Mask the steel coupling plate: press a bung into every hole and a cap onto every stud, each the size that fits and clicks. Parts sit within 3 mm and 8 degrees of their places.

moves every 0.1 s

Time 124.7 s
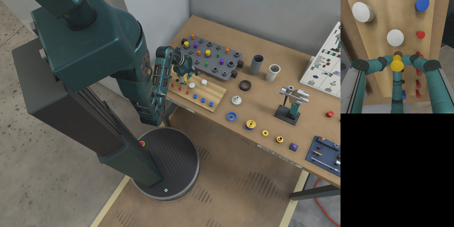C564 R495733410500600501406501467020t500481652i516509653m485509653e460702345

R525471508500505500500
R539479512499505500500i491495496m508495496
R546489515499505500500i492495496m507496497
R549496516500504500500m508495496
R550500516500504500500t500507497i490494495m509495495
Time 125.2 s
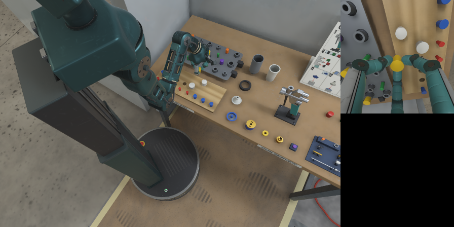C564 R516725418500600500403500475020t500481652i516509653m485509652e469700362

R550499516500505499500t500508497i489493495m510494495
R549499516500505499500i489493494
R549500516500505499500i489493494m510494495
R550500516501505499500t500508496i489493494
R549500516501505499500i489493494
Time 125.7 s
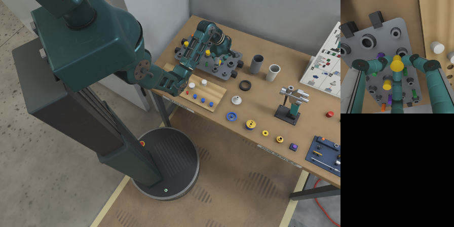C564 R543725427500600500401500484019t500482652i516509652m485509652e484693376

R544500514500505499500
R538500512500504499500
R528499510501503499500
R518499506501503499500
R508500503
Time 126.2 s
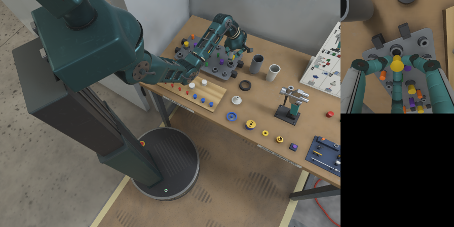C564 R558725432500600500400500491019t500482652i516509652m485509652e496685384

hold
hold
hold
R499511500t500515493i481488488m519489489
R499522500t500524486i470482477m529483478
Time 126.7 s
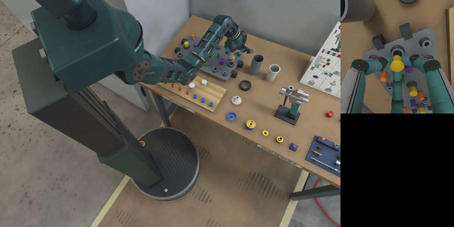C564 R558728432500600500400500491018t500482652i515509652m485508652e496685384

R499523500t500528483i466480473m533481474
R500517500t500522488i472483480m527484481
R500518500t500519490i476484484m523486485
R500522500i476484484
R500517500i475484484m523486485
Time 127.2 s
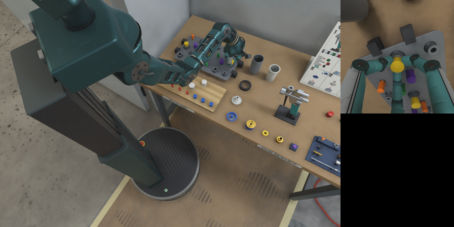C564 R558735432502600501400502491017t500483651i515509651m486508651e495686383

R500515500t500522489i472484481m527484481
R500506500t500524486i469482477m530483477
R500498500t500527484i467481474m533481474
R500497500
R500497500
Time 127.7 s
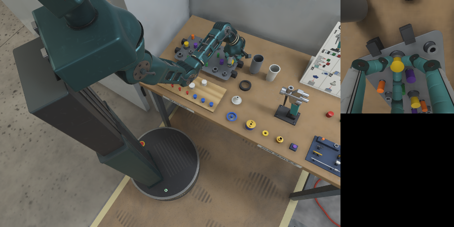C564 R558735432500600500400500491017t500483651i515509651m486508651e495686383

hold
hold
R500498500t500514493i481489489m518489489
R500500500t500499500i499500500m501500500
Ri501500500m499500500
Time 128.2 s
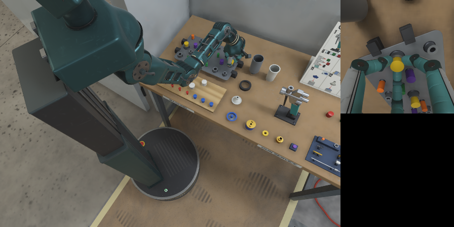C564 R558735432501600500400501491020t500481652i516509652m485509652e495686383

Rt500499500i501500500m499501500
Rt500499499i501500499m499501499
Rt500498499i501501499m499501499
Rt500498500
R500499500t500499500
R500492500t500501500
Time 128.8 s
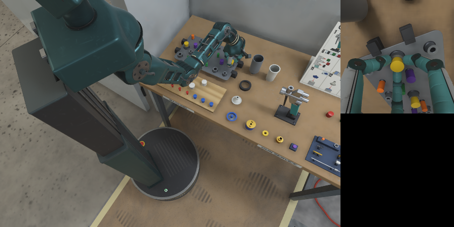C564 R558735432500600500400500491025t500478651i518510651m483510651e495686383

R499484498t500500501i502501501m498501501
R491482489500501500500t500499501
R481486477500502501500t500498501m498501501
R471492466500503501500m498501500
R466497460500504500500m498501500
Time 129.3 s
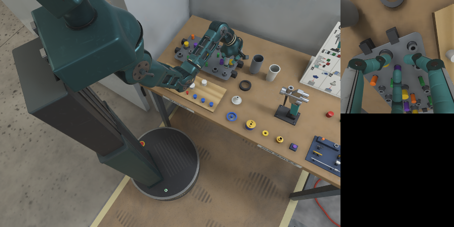C564 R553728426500600501400500493028t500477652i520511652m481511652e490691377

R464500456499505500500t500499500
R464501456499505501500
R464501457499504501500i501501500
R464501457499503501500
R464501457499503501500
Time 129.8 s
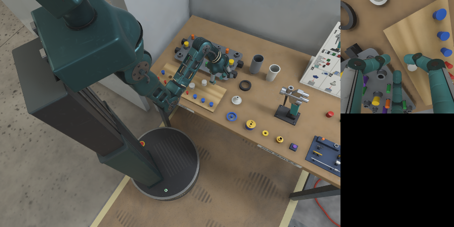C564 R535728403501600501400501500031t500476652i520512652m479512652e473700359

R465502458500504501500
R469506462500504501500
R473510468499503501500
R481510477499503500500
R488509486
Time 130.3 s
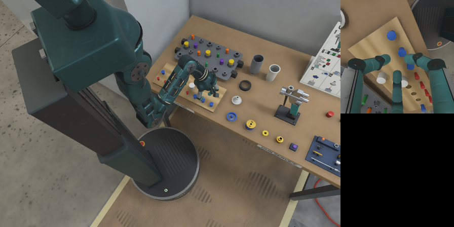C564 R518731382501600500400500507031t500476652i521512652m479512652e457702343

R495506493
hold
R500500500
hold
R500501500
R500509501
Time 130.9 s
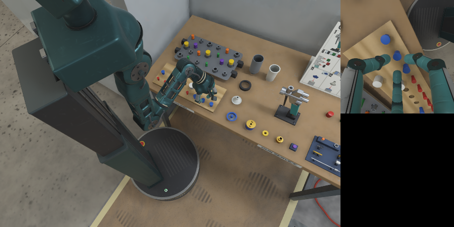C564 R517732380501600500400501508031t500476652i521512652m479512652e454701341

R500518501
R500520501
R500516500500501500500
R500509500
hold
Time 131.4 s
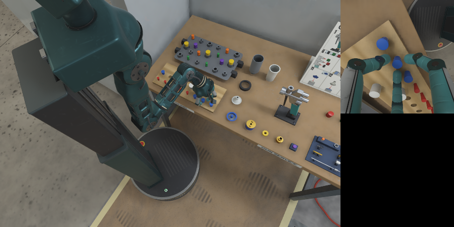C564 R517740381500600500400500508031t500476652i521512652m479512652e452701340

hold
hold
R500501500t500504500i496498500m504498500
R500502500
R500502500t500504500i496498500
Rt500504500i496498500m504498500
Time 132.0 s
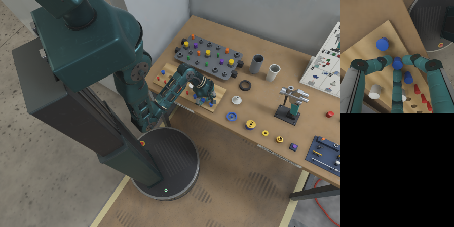C564 R517741381500600500400500508022t500481652i517510652m483510652e452701339

Rt500504500i496498500m504498500
R500499500t500504500i496498500m504498500
R500492500t500504500i496497500m504498500
R501483501t500499500i500500499m504498500
R503473505500499500500t500503498i495497497m503498498
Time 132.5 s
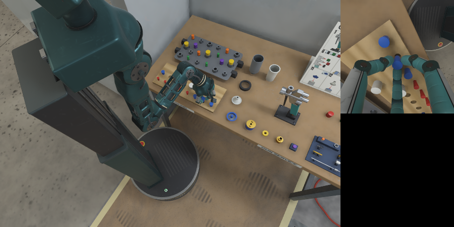C564 R517736381500600500400500508017t500483653i515509653m487508653e453701340

R505467511500498500500t500507497i491495495m507496496
R512471525500497500500t500507497
R519481539500497501500
R522491547500498501500
R523497550500498500500
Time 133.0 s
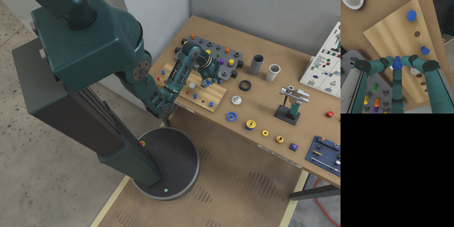C564 R525725398500600500400500504014t500485652i514508652m487507652e468701355

R523500550500497500500
R523499549500497500500t500506497i491495496m508496496
R521499544501498500500t500507497i490494495m509495495
R518499537501498500500t500508496i489493494m510494494
R513500528
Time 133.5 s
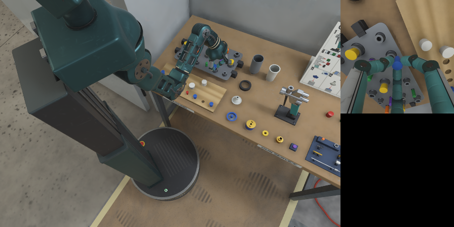C564 R535725422499600500400499500014t500485652i514508652m488507652e481695373

R508500518m509495495
R504500508t500507497i491494495m507496496
Rt500505498i493495497m506497497
R500500500
hold
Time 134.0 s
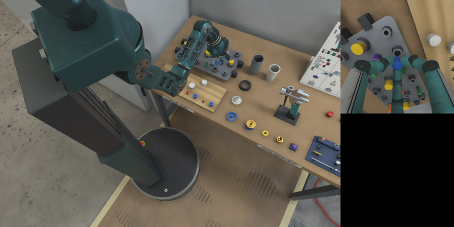C564 R537725425500600500400500500014t500484652i514508652m487507652e483694376

R500502500t500508497i490493495m508495496
R500511500t500514493i482489489m516490490
R499520500t500520489i475485483m523486484
R499520500
R500516500i476485483
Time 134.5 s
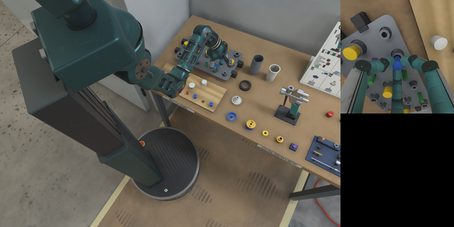C564 R536732425500600500400500499012t500486652i513508652m489507651e481694375

R500517500i476485483
R499521500t500521488i474484481m523486483
R499518500t500523486i472482478m526485480
R500513500t500526484i468482475m529483476
R500503500t500527483i467481474m531482475
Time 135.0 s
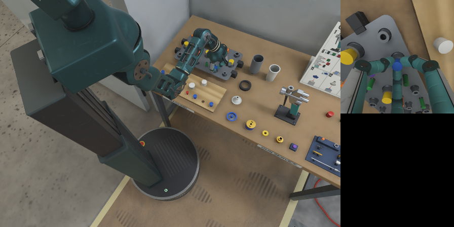C564 R537736425501600501400501499011t500486651i513507651m489506650e481695374

R499496500
R499494500
Rt500525485i469482476m528484478
Rt500525484i468481474m529483476
Rt500527483i467481472m531482474
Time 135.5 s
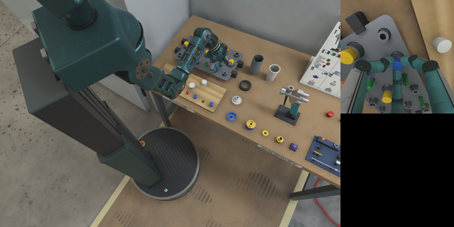C564 R536735425500600500400500500011t500486651i513507651m489506651e481695374

hold
R500496500
Rt500521488i473485481m524486482
R500498500t500507497i490494495m509495495
R500500500t500499500i501500500m499500500
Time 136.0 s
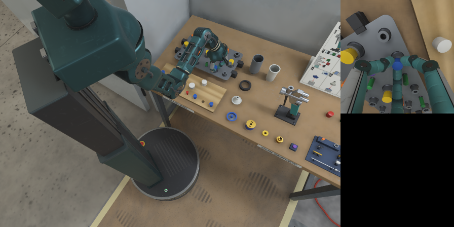C564 R536735425500600500400500500013t500485652i514508652m488507651e481695374

Rt500499500
Rt500499499i501501499m499501499
Rt500498499i501501499m499501499
R500499500t500495500i504502500m496503500
R499493500i504502500m495503501
